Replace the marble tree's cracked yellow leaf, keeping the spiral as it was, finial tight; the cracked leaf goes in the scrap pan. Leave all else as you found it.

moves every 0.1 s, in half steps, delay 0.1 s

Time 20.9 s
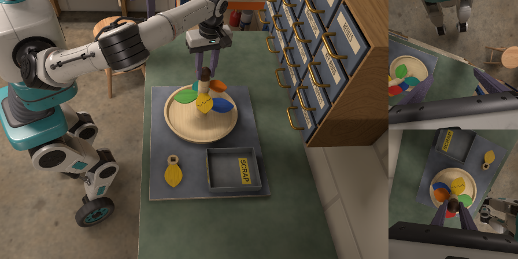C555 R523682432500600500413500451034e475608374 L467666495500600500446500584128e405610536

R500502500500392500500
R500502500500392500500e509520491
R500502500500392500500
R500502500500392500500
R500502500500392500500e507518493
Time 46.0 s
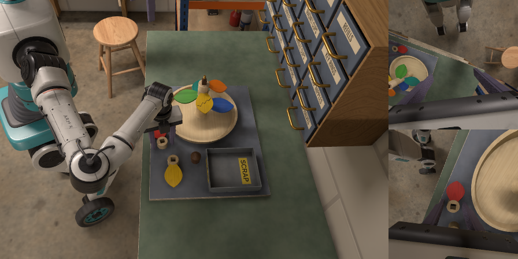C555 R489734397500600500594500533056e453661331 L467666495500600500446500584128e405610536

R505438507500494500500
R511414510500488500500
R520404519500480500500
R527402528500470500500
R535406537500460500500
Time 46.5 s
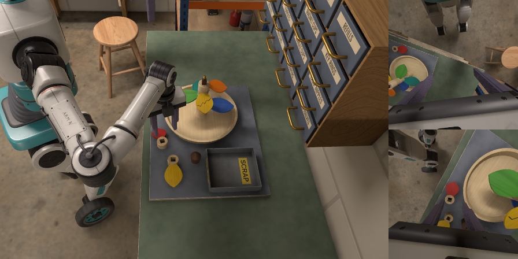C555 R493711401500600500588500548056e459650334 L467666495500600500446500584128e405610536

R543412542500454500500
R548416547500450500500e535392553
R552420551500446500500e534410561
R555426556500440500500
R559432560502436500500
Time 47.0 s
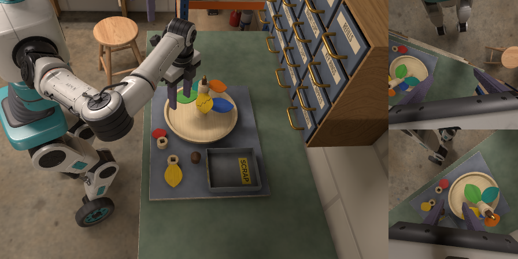C555 R506688415500600499554501584056e469622350 L467666495500600500446500584128e405610536

R562440563502434500500
R563450561500434498500
R553472553500442498500
R543494544502452500500
R529510526502470498500
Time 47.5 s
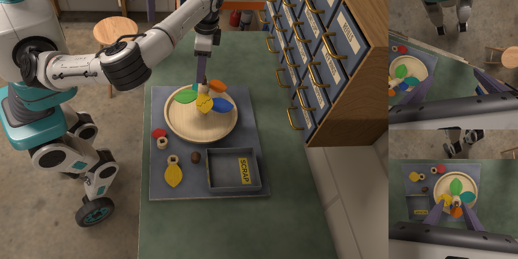C555 R521677430499600500500500600056e477613370 L467666495500600500446500584128e405610536

R515518510500486498500
R504514503
hold
hold
hold
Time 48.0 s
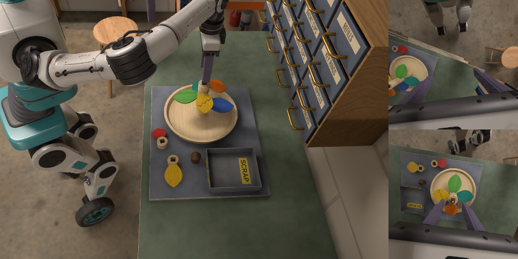C555 R523680432500600500494500600056e478613372 L467666495500600500446500584128e405610536

hold
hold
R502510498
R502522498
R500536498e507518493
R500546498
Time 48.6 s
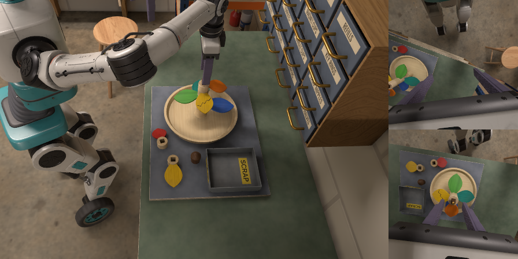C555 R523684432500600500494500600056e479615371 L467666495500600500446500584128e405610536

R500552500
R500550500
R500538500
R500524500
R500512500
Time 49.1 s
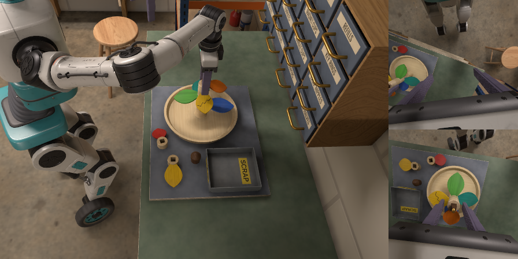C555 R523696432500600500494500600056e480619371 L467666495500600500446500584128e405610536

hold
R500500500
R500500500500500500468
hold
hold
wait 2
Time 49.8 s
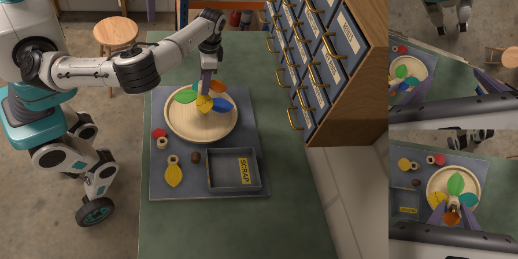C555 R523696432500600500494500600037e480619371 L467666495500600500446500584128e405610536

hold
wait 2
R500486500
R500468500
R500442500
R500424500
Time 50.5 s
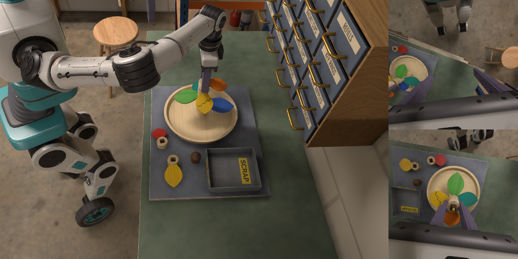C555 R523691432500600500494500600036e479616371 L467666495500600500446500584128e405610536

R500430498
R499448492500502500500e492490497
R498476471500506500500
R497502447500512500500
R496522425500518500500
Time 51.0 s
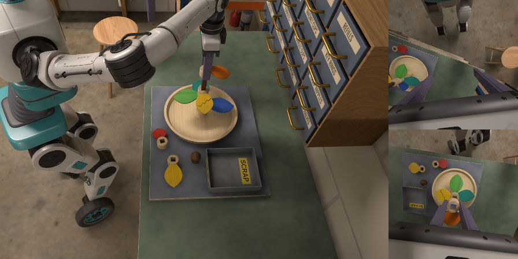C555 R523678427500600500497500600036e476615366 L467666495500600500446500584128e405610536

R494536410500520500500
R492542406500522502500
R492546408498522502500
R494548408498522500500
R494548408498522500500
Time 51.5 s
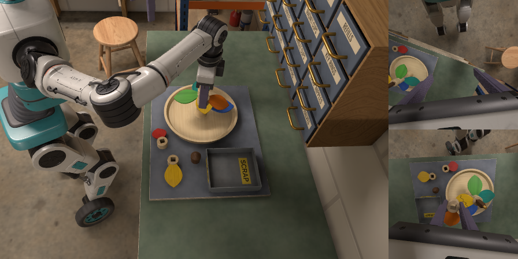C555 R521689402500600500517500598036e468628346 L467666495500600500446500584128e405610536

R494550408498520502500
R494552410498520500500
R494552410500520500500
R494552410498520500500
R494552410498522500500e461582477
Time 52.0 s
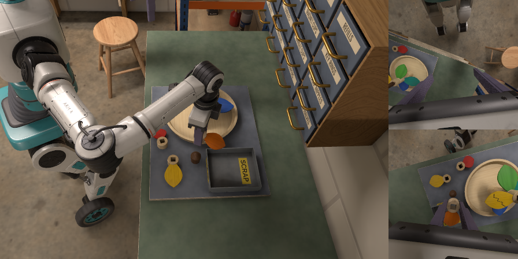C555 R520703377500600501537499593036e458652334 L467666495500600500446500584128e405610536

R494552410498522500500
R494554408498520502500
R496556411498520500500
R495558413498520500500
R495558415498520500500
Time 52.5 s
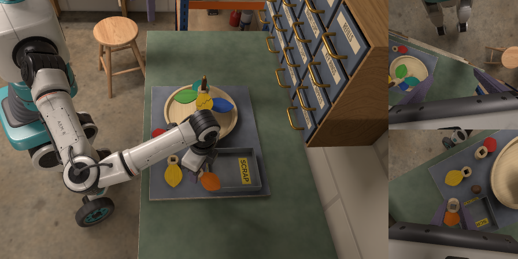C555 R518718353500600501555499584036e447669330 L467666495500600500446500584128e405610536

R494556421498518500500
R495554431498516500500
R498548453498510500500
R499542476498506500500
R501534490
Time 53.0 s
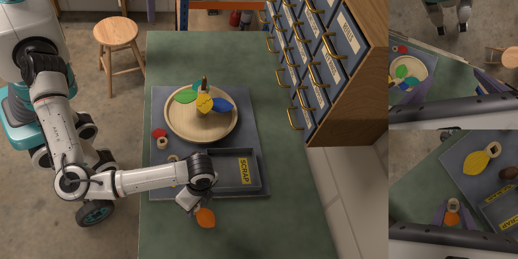C555 R517733335499600500566500575036e442675330 L467666495500600500446500584128e405610536

R500526498500500498520
R500512502
R500504502
hold
hold
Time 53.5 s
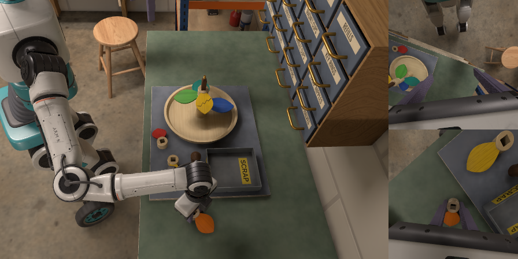C555 R517738334500600500566500575042e442676330 L467666495500600500446500584128e405610536

hold
hold
hold
R500486500
R500470502
R502452514500502500500
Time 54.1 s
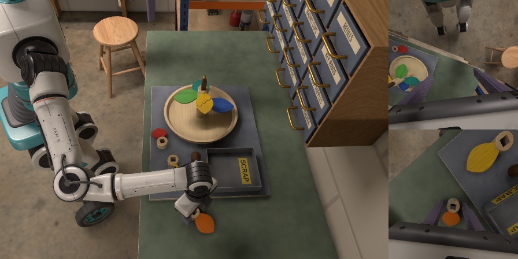C555 R517736334500600500566500575056e442675330 L467666495500600500446500584128e405610536

R502440529500506500500
R505436551500512500500
R504438573500518502500
R505440585500520502500
R505446587500520500500
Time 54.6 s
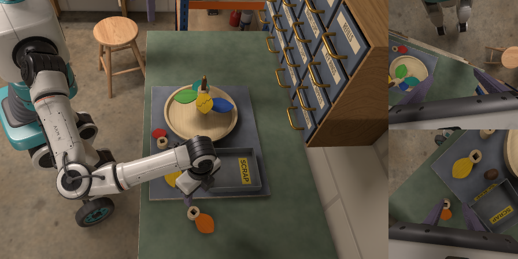C555 R518719348500600500574500567056e448669331 L467666495500600500446500584128e405610536

R506450590500520500500
R506452590502522500500
R506452592502522500500
R506454594502520500500
R508454594502522500500
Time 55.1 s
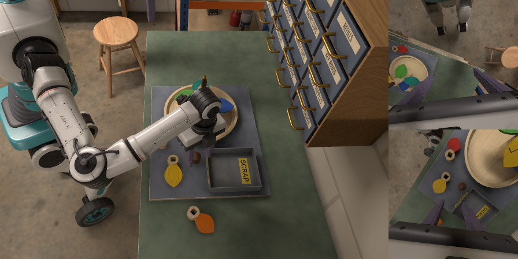C555 R519705373500600499586501551056e459651334 L467666495500600500446500584128e405610536

R508456596502522500500
R508458596502522500500
R508458596504522499500e535424553
R508458596504522499500e533434559
R508458596502522500500e532436567
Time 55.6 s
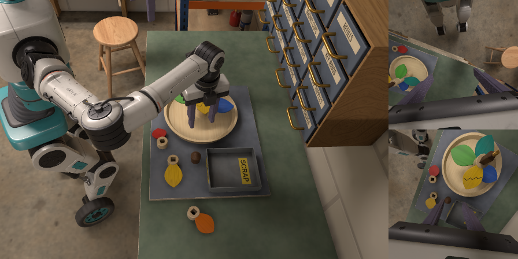C555 R521693399500600499595500532056e469626348 L467666495500600500446500584128e405610536

R507458598502522500500
R507460598502520498500
R508464590502520498500
R508468580502518500500
R504476559502514500500
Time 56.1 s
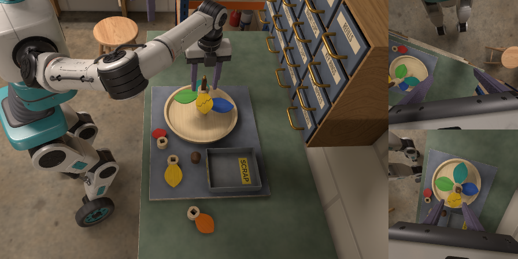C555 R523682425500600499599500512056e476612369 L467666495500600500446500584128e405610536

R502486534502508500500
R502494516
R501498504500500498500
hold
hold
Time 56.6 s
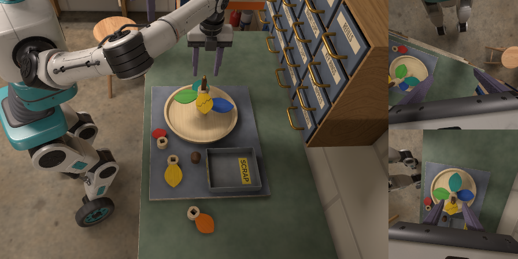C555 R523680432500600500600500507056e476610373 L467666495500600500446500584128e405610536

hold
hold
hold
R500500498
hold
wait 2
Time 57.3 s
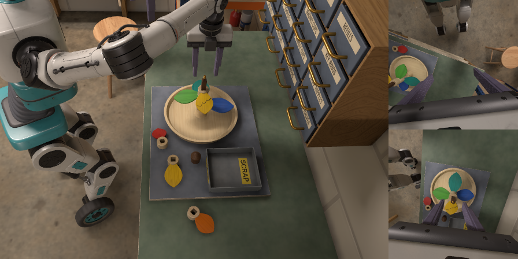C555 R523680432500600500600500507056e476610373 L467666495500600500446500584128e405610536

R502510500500502500500
R502522500
R500538500
R500548500
R500552500e511522495
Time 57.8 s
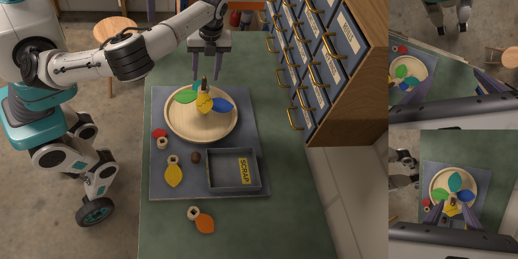C555 R523687432500600500600500506056e477612373 L467666495500600500446500584128e405610536

R500554500
R500554500
R500550500
R500540500
R500526500
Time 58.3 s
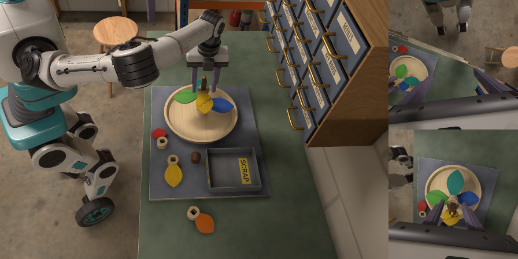C555 R523701432500600500600500506056e480617373 L467666495500600500446500584128e405610536

R500512500
hold
R500500500
R500500500500500500468
hold
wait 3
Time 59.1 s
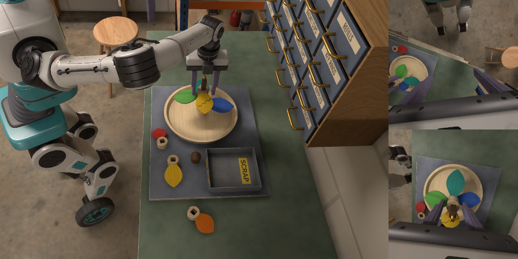C555 R523703432500600500600500506048e480617373 L467666495500600500446500584128e405610536

hold
hold
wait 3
R500486500
R500468500
R500440500
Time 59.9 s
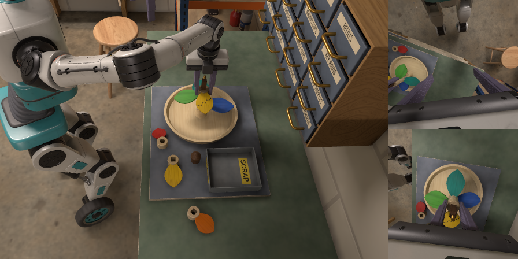C555 R523701432500600500600500506036e480616373 L467666495500600500446500584128e405610536

R500418500
R500408500e486476500
R500412498
R504438488500494500500
R507470475500486500500
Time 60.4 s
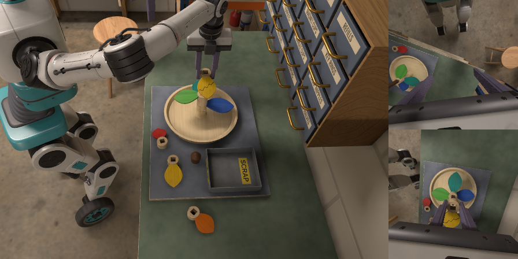C555 R523679431500600500600500507036e476610372 L467666495500600500446500584128e405610536

R514504455500478502500
R520528440500470502500
R521544432500466500500
R521552430498464498500
R521556430498464500500
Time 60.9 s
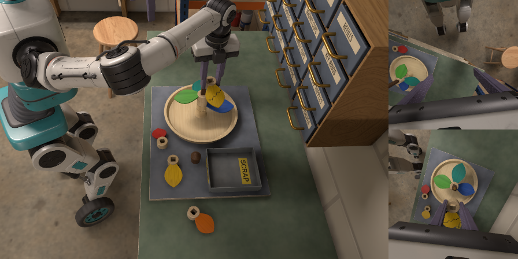C555 R528684417500600500595500532036e475617362 L467666495500600500446500584128e405610536

R521560432500464500500
R521562432500464500500
R519564430498464500500e495546465
R521564430498464500500
R521566430500464500500
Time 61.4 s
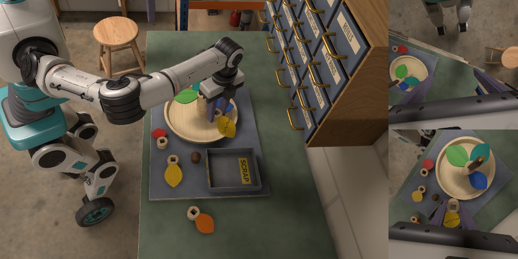C555 R534701397500600500578500563036e473629352 L467666495500600500446500584128e405610536

R521568430500464498500
R521566432500464498500
R519564436500466500500
R517558444498470500500
R513542459498478498500e502506500
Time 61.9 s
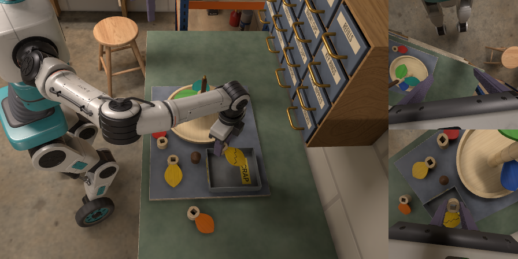C555 R539719379499600500553500585036e473636349 L467666495500600500446500584128e405610536

R507524477500486498500
R505508491
R501502496
hold
hold
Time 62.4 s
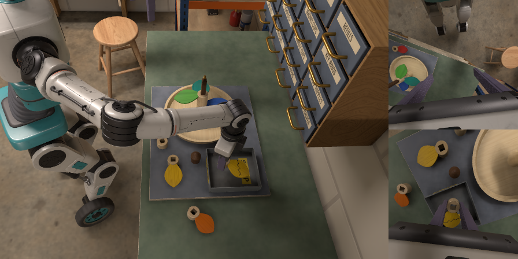C555 R541724374500600500545500589036e473637348 L467666495500600500446500584128e405610536

hold
hold
R500500502
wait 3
R500510500
R498520500
